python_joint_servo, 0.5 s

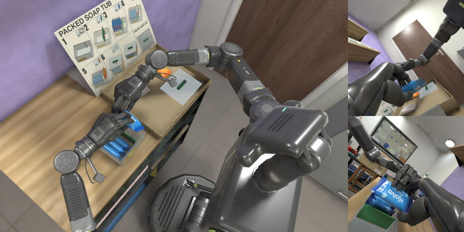R joints 70 55 -64 103 129 -42 -55, 477 -89 987, 12 56 -82, 17 80 57, 48, tips 15 17 125, 24 81 125, 6 80 125, -10 42 56, -22 41 51. L joints 60 25 -53 83 141 -64 -75, 438 -55 999, -25 -78 -57, 15 55 -82, 17, tips 15 -29 124, 24 -61 126, 6 -62 125, -10 -40 62, -21 -40 56. Torso joints 251. Base. Camera 232 237 1733, 9 -47 -88, -90 -42 13
right.servo_j([1.218, 0.956, -1.122, 1.800, 2.255, -0.738, -0.960])
right.gripper.move(0.048)
right.move_thumb(0.015, 0.017, 0.125)
right.move_index(0.024, 0.081, 0.125)
right.move_middle(0.006, 0.080, 0.125)
right.move_ring(-0.010, 0.042, 0.056)
right.move_little(-0.022, 0.041, 0.051)
left.servo_j([1.048, 0.429, -0.933, 1.446, 2.462, -1.109, -1.302])
left.gripper.move(0.017)
left.move_thumb(0.015, -0.029, 0.124)
left.move_index(0.024, -0.061, 0.126)
left.move_middle(0.006, -0.062, 0.125)
left.move_ring(-0.010, -0.040, 0.062)
left.move_little(-0.021, -0.040, 0.056)
torso.move(0.251)
base.move(0.000, 0.000, 0.000)

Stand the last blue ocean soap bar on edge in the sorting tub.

right.servo_j([1.237, 0.961, -1.116, 1.803, 2.254, -0.750, -0.936])
right.gripper.move(0.056)
right.move_thumb(0.015, 0.014, 0.125)
right.move_index(0.024, 0.086, 0.125)
right.move_middle(0.007, 0.084, 0.125)
right.move_ring(-0.011, 0.042, 0.056)
right.move_little(-0.021, 0.041, 0.051)
left.servo_j([1.055, 0.433, -0.926, 1.452, 2.463, -1.111, -1.289])
left.gripper.move(0.002)
left.move_thumb(0.017, -0.046, 0.119)
left.move_index(0.023, -0.053, 0.123)
left.move_middle(0.005, -0.055, 0.122)
left.move_ring(-0.010, -0.041, 0.058)
left.move_little(-0.021, -0.041, 0.053)
